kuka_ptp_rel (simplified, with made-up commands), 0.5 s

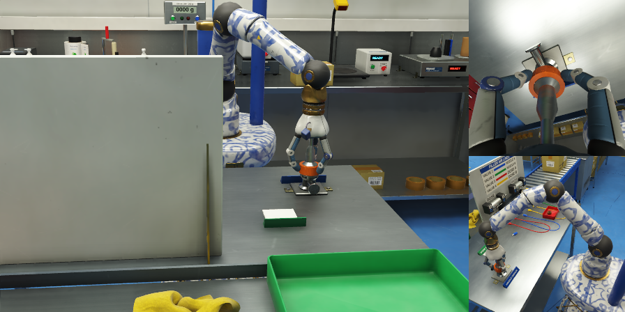R joints 4 40 43 90 -30 62 -169, 519 212 923, 0 0 -100, -82 -58 0, 52, tips 0 -34 146, 29 17 146, -29 17 146. Torso joints 497. Base. Camera 1826 -144 1400, -94 11 -32, 11 99 1

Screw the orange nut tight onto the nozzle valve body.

PTP_REL {A1 -5.31, A2 -2.77, A3 -8.34, A4 0.16, A5 6.00, A6 -1.93, A7 33.00}
GRIP(35.6)
SET_thumb({thumb_x 0.0, thumb_y 15.7, thumb_z -11.1})
SET_index({index_x -16.0, index_y -9.2, index_z -18.8})
SET_middle({middle_x 16.8, middle_y -9.1, middle_z -18.8})
